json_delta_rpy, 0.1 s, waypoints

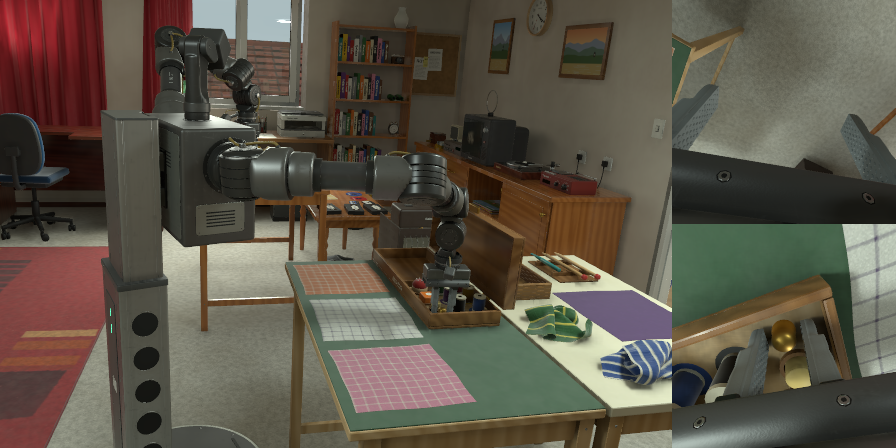R 566 -384 40, -1 0 -100, -90 43 1, 30. L 356 423 317, 0 0 -100, 0 100 0, 110. Base. Camera -403 -1409 642, 51 82 -27, 86 -51 5

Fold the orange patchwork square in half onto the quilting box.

{"right": {"position": {"x": -0.3, "y": 0.9, "z": 16.8}, "rotation": {"roll": 0.0, "pitch": 0.0, "yaw": -0.1}}, "left": {"position": {"x": 0.6, "y": -0.4, "z": -0.3}}, "base": {"forward": 0.2, "left": 0.0, "turn_left": 0.0}}
